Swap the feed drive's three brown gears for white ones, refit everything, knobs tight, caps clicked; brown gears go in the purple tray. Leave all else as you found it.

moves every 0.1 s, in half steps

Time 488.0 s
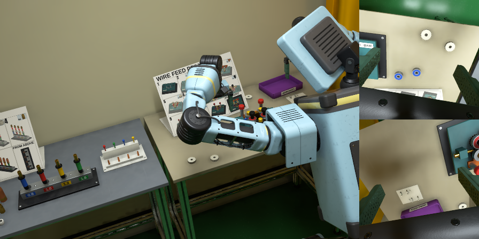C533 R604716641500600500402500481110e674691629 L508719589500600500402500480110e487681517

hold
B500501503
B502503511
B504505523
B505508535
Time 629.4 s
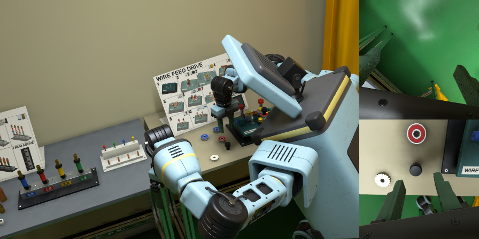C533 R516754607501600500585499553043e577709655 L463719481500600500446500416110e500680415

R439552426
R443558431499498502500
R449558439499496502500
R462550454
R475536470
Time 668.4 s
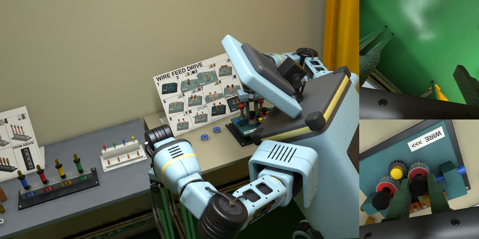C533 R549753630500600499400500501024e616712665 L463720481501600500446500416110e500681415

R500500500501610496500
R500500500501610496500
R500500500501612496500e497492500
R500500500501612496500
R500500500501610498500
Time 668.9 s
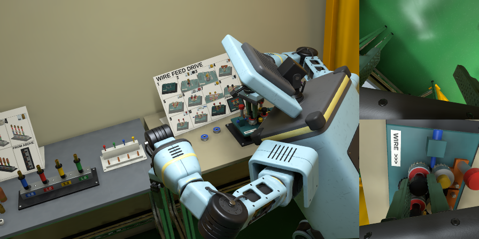C533 R549753630500600500450501587024e616710665 L463719481500600500446500416110e500680415

R500500500501610498500
R500500500500612497500e496496499
R499500502501612498500
R499500502501612498500
R499500502501610498500e500494500
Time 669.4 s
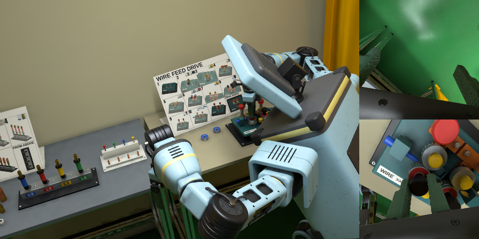C533 R549753630500600499550501587024e616710665 L463719481500600500446500416110e500681415

R500500503503610497500
R500500503501612496500
R500500503503612497500
R500500503503612497500e502492501
R500500500501614498500
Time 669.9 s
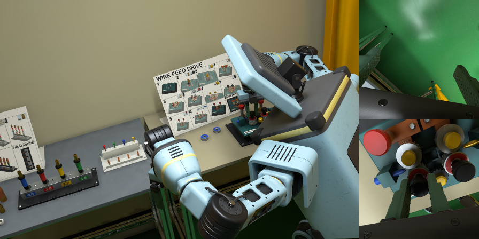C533 R549753630501600499600499503025e616709665 L463720481501600500446500416110e500680415

R500500500501608498500
R500500500501568498500
hold
R500500500500506500500
hold
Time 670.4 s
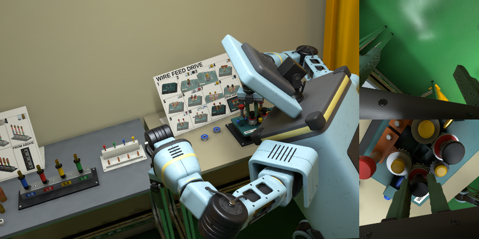C533 R549753630501600499593499463024e616709665 L463719481500600500446500416110e500680415

R500500500500502500515
R500500500500502500509
hold
hold
R500498500
R500482500
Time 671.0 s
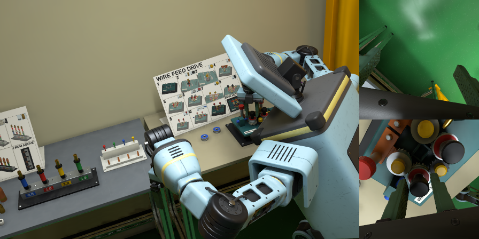C533 R549753630501600499593499463033e616709665 L463719481500600500446500416110e500680415

R502466501500496500495
R511460512500478500500
R524464527500458500500
R539478547502438501500
R547494556500426503500
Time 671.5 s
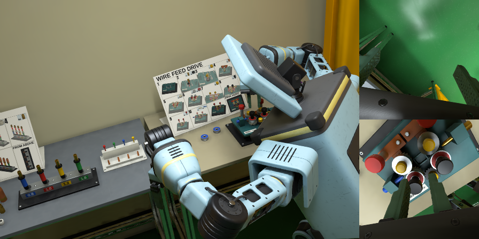C533 R554745636500600500600500491028e622707665 L463720481501600500446500416110e500680415

R541506548499428502500e566502494
R528510533500440500500
R513508516502464501500
hold
R500500500500498500500
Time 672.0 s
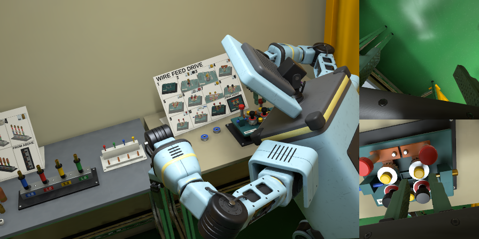C533 R560746643499600500594501534028e633708664 L463719481500600500446500416110e500681415

hold
R500502500
R500516500
R500532500
R500540500
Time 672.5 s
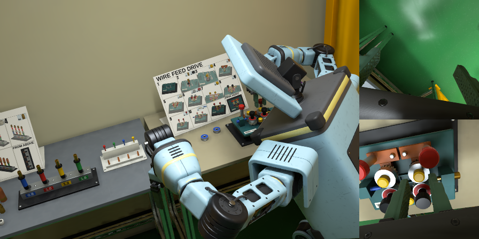C533 R560751643500600500594500534028e633709664 L463719481500600500446500416110e500680415

R500538500
R500528500
R498518499
hold
R500502500
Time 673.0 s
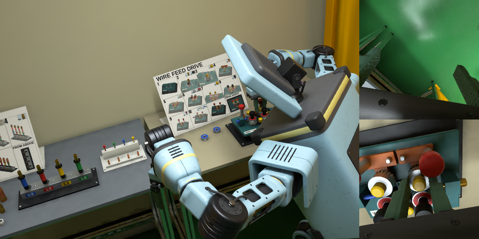C533 R560756643500600500594500534028e634711663 L463719481500600500446500416110e500680415

hold
R500500500500500500472
hold
hold
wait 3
R500484500
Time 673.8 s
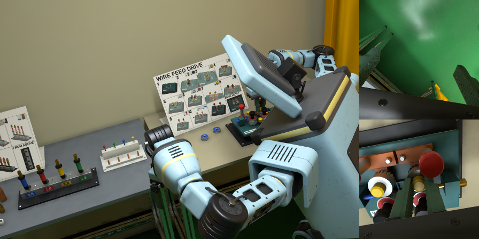C533 R560756643500600500594500534018e634711663 L463720481500600500446500416110e500680415

R500468500
R498450499
R491442492
R469446475
R447460455e424476508
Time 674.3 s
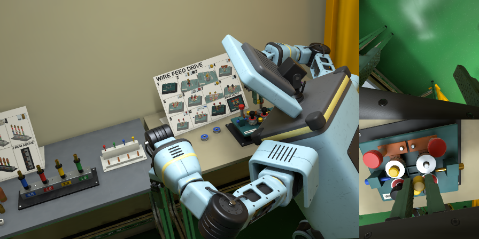C533 R556743640499600500594501534018e628707664 L463719481500600500446500416110e500680415

R432478441501500498500
R424492434
R424508432
R424522432
R428536437
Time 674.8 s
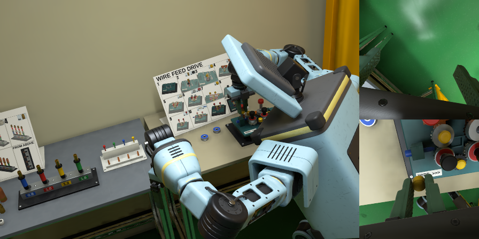C533 R535744622500600500594499534018e600705663 L463719481500600500446500416110e500680415

R431548439e415514478
R437560444e425520476
R443568452e433530475
R453576460500498503500e448534476
R463580466e458538479
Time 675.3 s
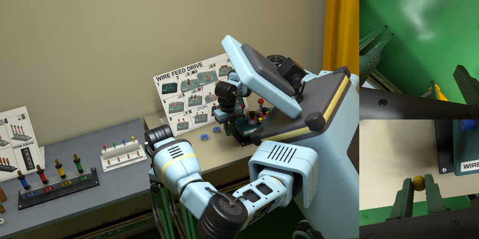C533 R520762608500600501594500534018e581711657 L463719481500600500446500416110e500681415

R473562476e471526485
R483546486e483524489
R492520494
hold
hold
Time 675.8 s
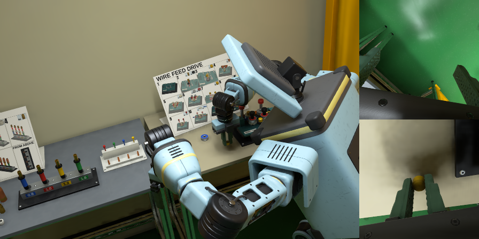C533 R517770606500600500594500534018e576716654 L463720481500600500446500416110e500680415

hold
R499514502
R499528502
R500532500
R500526500
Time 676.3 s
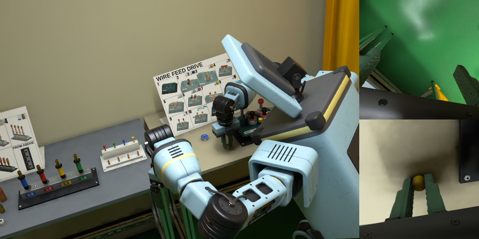C533 R516775606500600500594500534018e576719654 L463720481500600500446500416110e500680415

R500520500
R500514500
hold
hold
R500502500500500500514
R500502500500500500510
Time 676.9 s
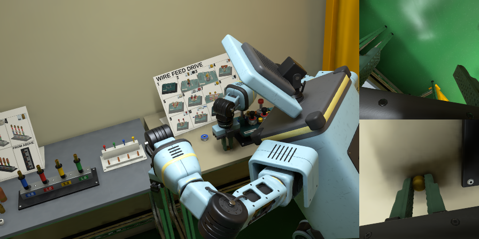C533 R516777606500600501594500534019e576720654 L463719481500600500446500416110e500680415

hold
hold
R500488500
R500468500
R506444505
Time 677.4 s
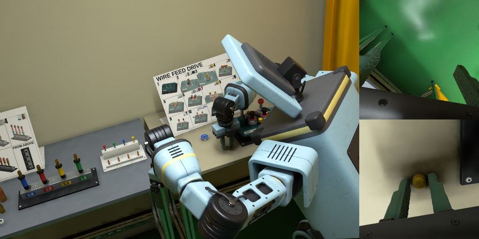C533 R516775606499600500594500535028e576719654 L463720481500600500446500416110e500680415

R517422514
R530412527500500500514
R544416538e551452526
R554426548
R561436554
